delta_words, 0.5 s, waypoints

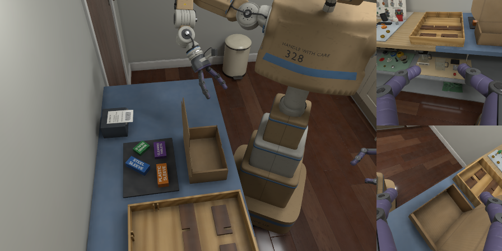R 106 754 847, 51 59 -63, -54 -35 -77, 122, tips 0 -70 146, 0 69 147. L 565 815 523, -89 38 -27, -30 0 96, 53, tips 0 35 146, 0 -35 147. Base. Camera 1041, 0 75 66, 100 0 0

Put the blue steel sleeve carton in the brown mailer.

R left 148 up 3 away 1 tipaway 8 cw 27 tipright 2 close 20t500510502i500484502 L right 0 close 45t500481497i500523495 B500500500
